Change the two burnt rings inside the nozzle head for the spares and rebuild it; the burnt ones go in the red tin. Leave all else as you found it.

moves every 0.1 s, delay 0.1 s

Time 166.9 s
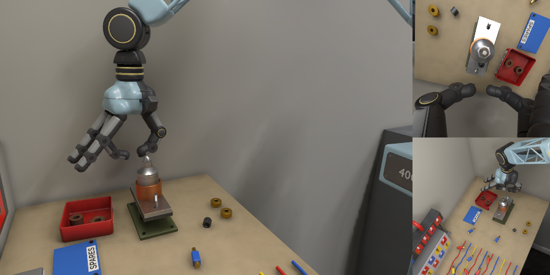C517 R457563410498600498422497438019t500478658i530624658m500520660r470623659e553425409

R512518482
R508519488
R503518495
R501516500
R501514501
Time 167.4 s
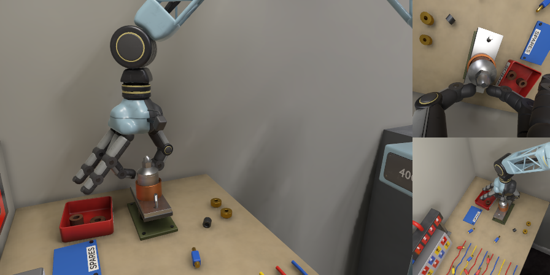C517 R461572404498600498422497437019t500478658i530624658m500520660r470623659e551426407

R500512500
R500510500
hold
hold
Rt500502500i500501499m500498500r500502498
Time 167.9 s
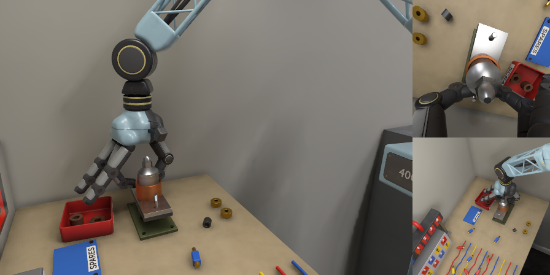C517 R462577404498600498422497437019t500478658i530624658m500520660r470623659e548428408

Rt500505500m500495500
Rt500505500
Rt500505500m500495500
Rt500500499m500498499
Rt500502498i500499500m500494496r500500499
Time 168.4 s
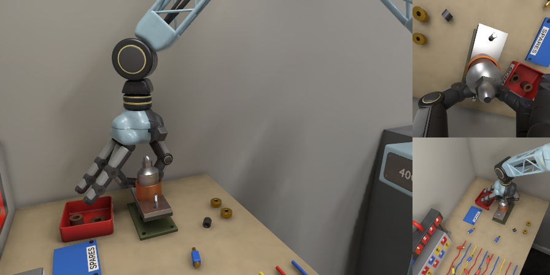C517 R462577404498600498422497437011t500482658i530623659m500516661r470622660e548428408

Rt500505496i500495504m500489493r500496503
Rt500507496i500492506m500488493r500493506
Rt500506497i500493505m500490495r500493505
Rt500504498i500495504m500494497r500494504
Ri500498501m500494498
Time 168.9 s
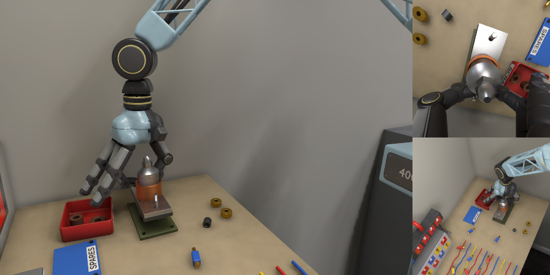C517 R462577404498600498422497437011t500481658i530609670m500515659r470612667e548428408

R500499500r500493504
R500497500i500501499r500493504
Rr500493504
Rm500493497r500493504
hold
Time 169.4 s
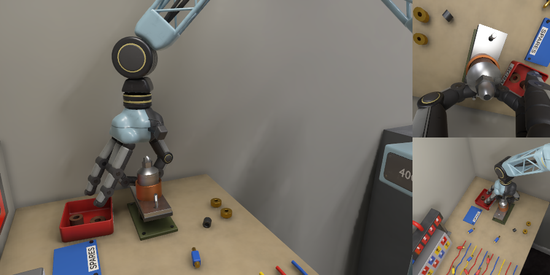C517 R462576404498600498422497437011t500481658i530604673m500515660r470603672e549428408

hold
R500495500
R500489500
R500480500
R500474501500501500500
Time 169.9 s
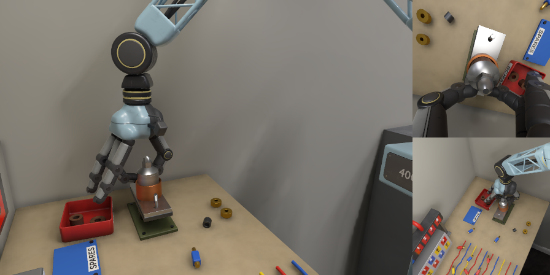C517 R462573404498600498422497437011t500481658i530604673m500515660r470599675e550427407

R500476505500504500500
R499483510500508500500
R498493514500513500500
R497498516500514500500
R498500512500511500500t500505498m500492496r500499500
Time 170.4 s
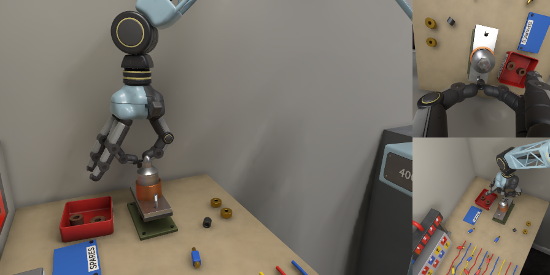C517 R461565409497600499414497449011t500481658i530604673m500515660r470599675e554423406

R499501508500507500500t500506497m500490495
R500501503500504500500t500507496m500489494r500498500
R500500501t500504498i500504498m500493497r500497501
Rr500496501
hold
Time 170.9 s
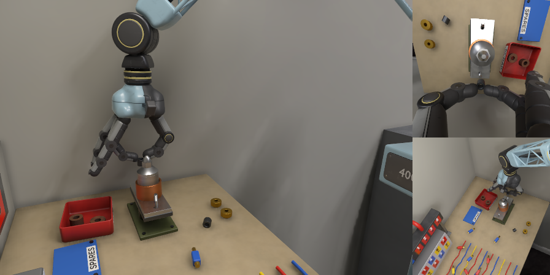C517 R460565412497600499410497457010t500481658i530605672m500515660r470596675e554423406

Rr500499501
hold
hold
R502504497
R503507494
R503509495500499499500
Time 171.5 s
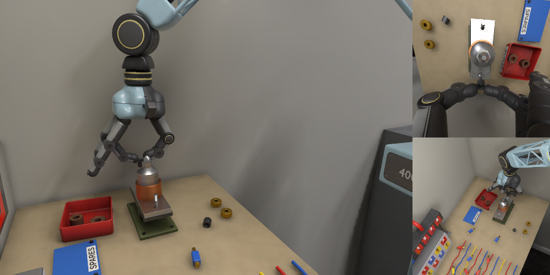C517 R461566411497600499410497457010t500481658i530607671m500515660r470595677e554423406

R501509498
R500510500500500500500
R500511500
R500513500e495506505
R500514500t500503498m500495497e494507506
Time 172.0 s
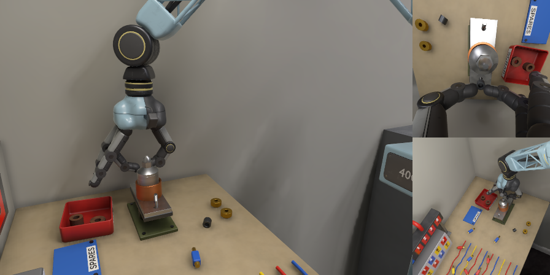C517 R461571410498600499410498457010t500481658i530607671m500515660r470595677e551425406

R500512500t500501499m500498499
R500509500t500499500m500501500
hold
Rt500498500m500502500
Rt500498500i500503498m500503500r500505497
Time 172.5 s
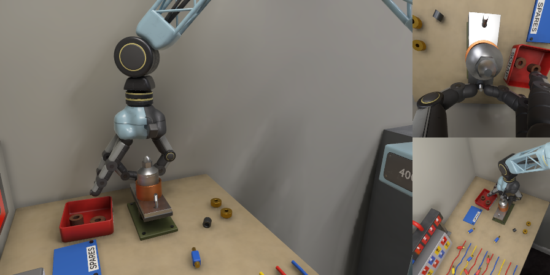C517 R461576410498600499410498457011t500481658i530607671m500515660r470595677e549428408

Rt500495500i500509493m500506500r500517491
Rt500497500i500513490r500519489
Ri500513490r500519488
Ri500510492r500513490
R500495500r500511491
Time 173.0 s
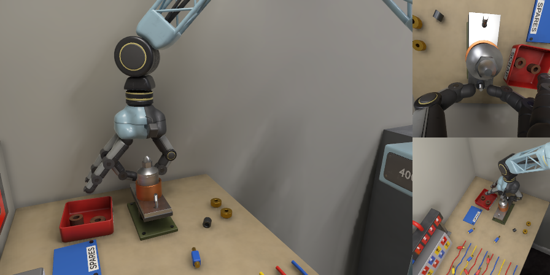C517 R461576410498600499410497457021t500477658i530620661m500521660r470615665e549428408

R501487499i500503497
R503473499500501500500t500498500m500502499r500505496
R507459499500503500500m500502500
R520457500500509500500t500498500i500503497m500502500
R538469499500517500500i500504496
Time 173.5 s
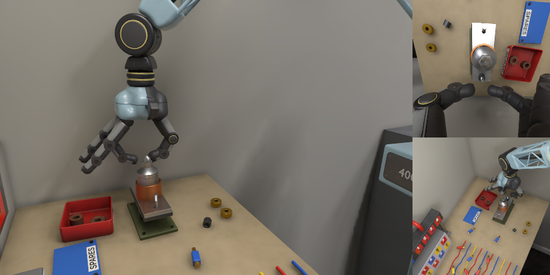C517 R463563410497600499408497460024t500475658i530622660m500523660r470625657e555422406

R552486499500523499500
R558501499500527499500
R557513499500527499500
R555522500500526499500
R547531500500521499500
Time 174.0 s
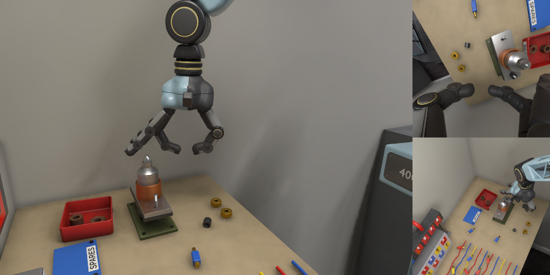C517 R491561410497600501400497503025t500475658i530622660m500523660r470625657e573409396

R535539500500516499500
R522541500500510499500
R511537500500505499500
R505528500500502500500
R502519500500501500500
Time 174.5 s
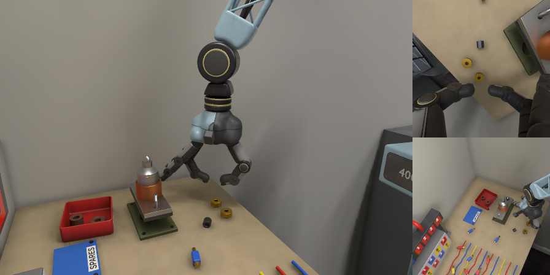C517 R505580410498600501403498525025t500475658i530622660m500523660r470625657e568411396

R501510500
hold
hold
hold
R500505500
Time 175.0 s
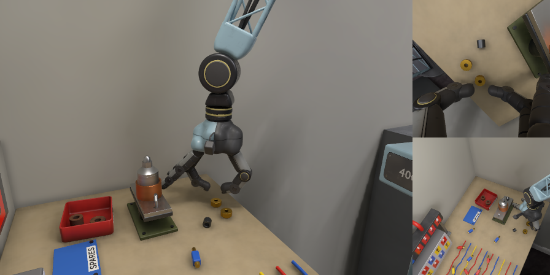C517 R505583410498600501403498525025t500475658i530622660m500523660r470625657e564414397

R500511501
R500516501
R500517500
R500513500
R501508500
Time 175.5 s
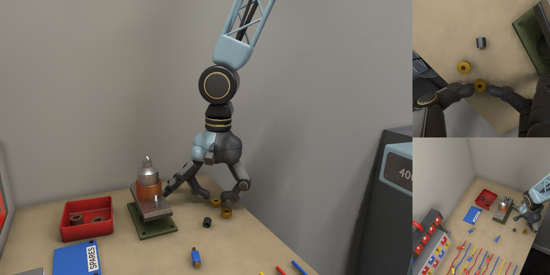C517 R505590410498600501403498525025t500475658i530622660m500523660r470625657e560417399

R501503500500500501500
R500501500
hold
Ri500503497m500498500
Rt500501500m500495500
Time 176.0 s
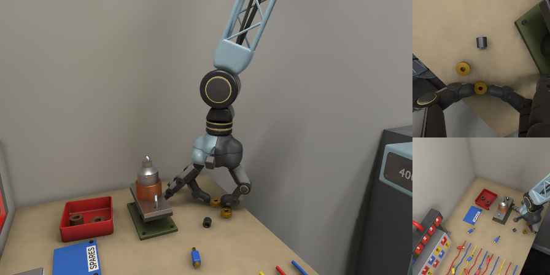C517 R505591410497600501403497525025t500475658i530622660m500523660r470625657e558418399

Rm500495500
Rm500495500
Rt500502499m500498498
Rt500505498i500501499m500493496r500497503
Rt500509496i500497503m500488493r500493506
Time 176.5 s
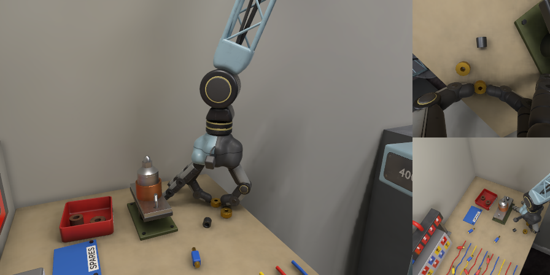C517 R505591410497600501403497525021t500475658i530621660m500519660r470625657e558418399

Rt500507497i500494505m500491495r500491507
Rt500505498i500495504m500494498r500492506
Rm500495498r500494505
Rt500504499i500499501r500493505
R500499500t500503499i500501499m500496499r500496503
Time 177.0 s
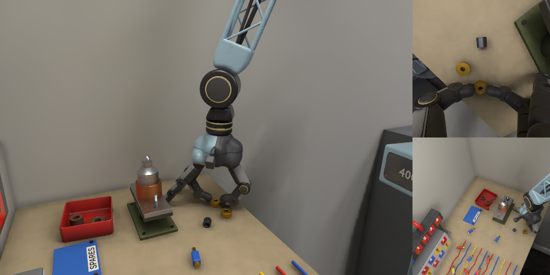C517 R505591410497600501403497525019t500476657i530615666m500519659r470615665e558418399

R500497500i500502498r500502499
Ri500503497r500502498
Rt500504499m500495498r500502498
Ri500505496m500494498r500501499
Rt500505498i500504497m500493497r500498501
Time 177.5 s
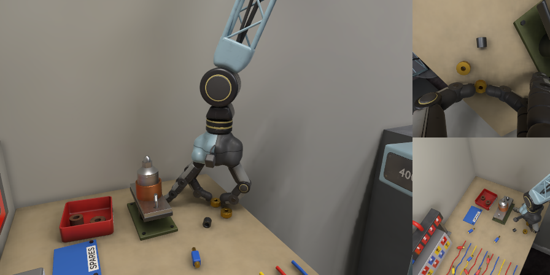C517 R505590410497600501403497525019t500477658i530612667m500519660r470613666e559417399

Rm500492497r500496502
Rt500506498i500502498m500491496r500495503
Rt500506497i500501499m500490495r500495503
R500501500
Rt500507497i500502499m500488495r500495503
hold
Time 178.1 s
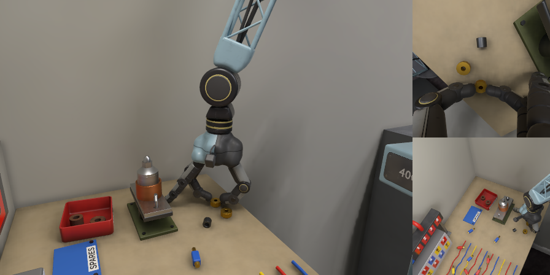C517 R505590410497600501403497525018t500477658i530610669m500519660r470607670e559417399

Rt500508496i500501499m500487493r500495503
Rt500509496m500486493r500495503
R500496500i500497502m500485492r500494503
R500487500i500495503r500495503e511494501
R499471500500499500500i500494504r500495502
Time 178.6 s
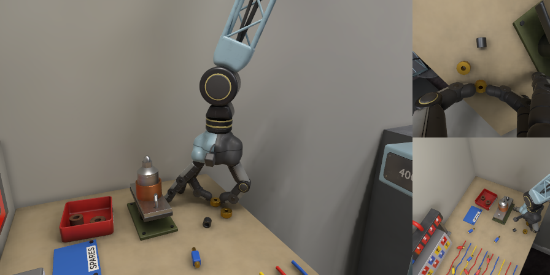C517 R505589410497600501403497525018t500477658i530610669m500519661r470600674e559417399

R498451500
R493438500500497500500t500510495i500495503r500497501
R486433499500493500500
R472442501500487499500
R458458502499481499500
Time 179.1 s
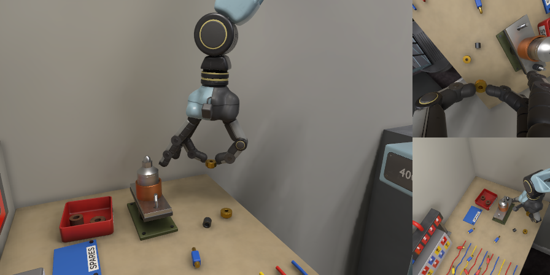C517 R501561411496600501402496518018t500477658i530603673m500519661r470595676e578406393

R446479502499476499500
R441499503500474500500
R442511502500475500500i500498501
R448516502500477501500e462528524
R458517502500481501500
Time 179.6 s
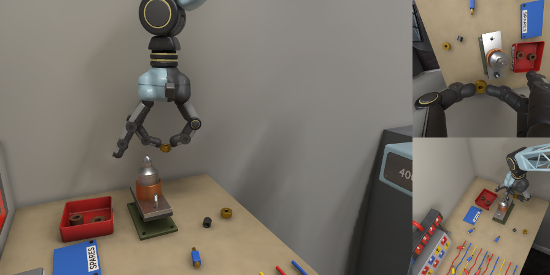C517 R473556411498600499403498475018t500477658i530602674m500519661r470595676e567413399

R468518502500486501500
R479517500500491501500
R489514500500495501500
R497508501
R499503500
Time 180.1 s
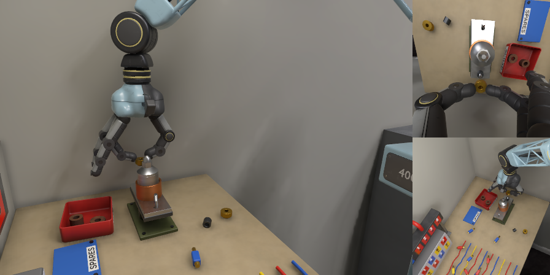C517 R460565412498600499410498457018t500477658i530601674m500519661r470595676e554424407

R500501500500500501500
hold
hold
hold
R500500499
R501501498
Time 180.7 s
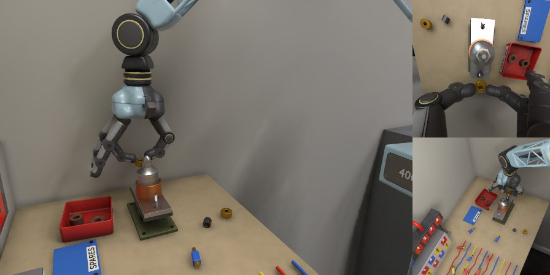C517 R460565412497600499410497457018t500477658i530601674m500519661r470595676e554424407

R502503497
R503504497
R503504497
R503504497
R501505498
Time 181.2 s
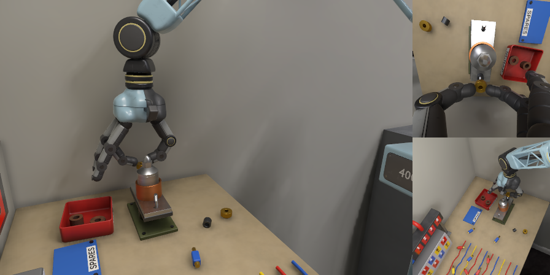C517 R461567410497600499410497457018t500477658i530601674m500519661r470595676e553424406

R500505499500501500500
R500505500
R500505500
R500506500
R500499500
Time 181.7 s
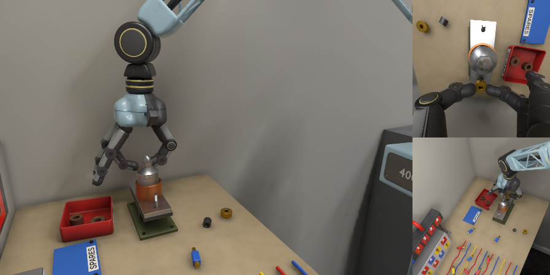C517 R462570410497600499410497457018t500477658i530601674m500519661r470595676e552425406

hold
hold
hold
hold
hold
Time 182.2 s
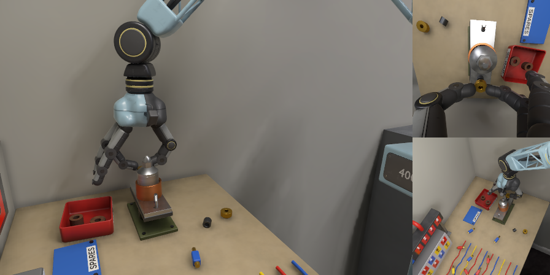C517 R462569410497600499410497457018t500477658i530601674m500519661r470595676e553424406

R500500500
R500503500
R500505500500499499500
R501506500
R500504501
R500499500
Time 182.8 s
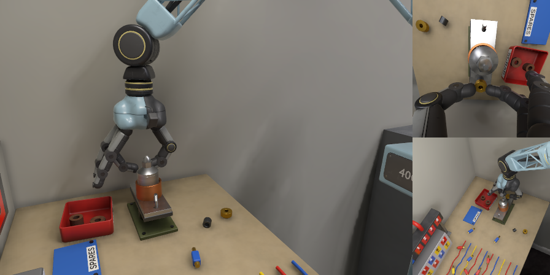C517 R462571410498600499410498457018t500478658i530601674m500519661r470595676e551425407

R500499501
hold
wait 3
Rt500508495i500499500m500486492
R500498501500501501500t500504498m500493497
Rt500499500i500501500m500500501
